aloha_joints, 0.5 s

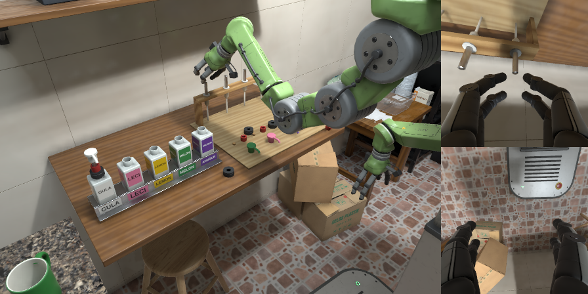R joints -3 -50 46 73 156 83 70, 252 -188 713, 0 0 -100, 0 100 0, 126, tips 18 -74 147, 18 74 147, -18 74 147, -18 -74 147. L joints 1 30 15 84 140 104 66, 736 245 1117, 66 15 -73, -22 98 0, 27, tips 18 21 146, 18 -21 146, -18 -21 146, -18 21 147. Torso joints 796. Base. Camera -244 773 1584, 70 -41 -58, -53 -85 -3
[0.021, 0.518, 0.258, 1.466, 2.437, 1.819, 1.156, 0.21, 0.018, 0.021, 0.146, 0.018, -0.021, 0.146, -0.018, -0.021, 0.146, -0.018, 0.021, 0.147, -0.058, -0.869, 0.805, 1.282, 2.727, 1.443, 1.214, 1.00, 0.018, -0.074, 0.147, 0.018, 0.074, 0.147, -0.018, 0.074, 0.147, -0.018, -0.074, 0.147, 0.796, 0.000, 0.000, 0.000]

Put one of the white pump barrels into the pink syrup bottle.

[0.029, 0.528, 0.217, 1.427, 2.490, 1.724, 1.195, 0.21, 0.018, 0.021, 0.146, 0.018, -0.022, 0.146, -0.018, -0.022, 0.146, -0.018, 0.021, 0.146, -0.058, -0.869, 0.805, 1.282, 2.727, 1.443, 1.214, 1.00, 0.018, -0.074, 0.147, 0.018, 0.074, 0.147, -0.018, 0.074, 0.147, -0.018, -0.074, 0.147, 0.796, 0.000, 0.000, 0.000]
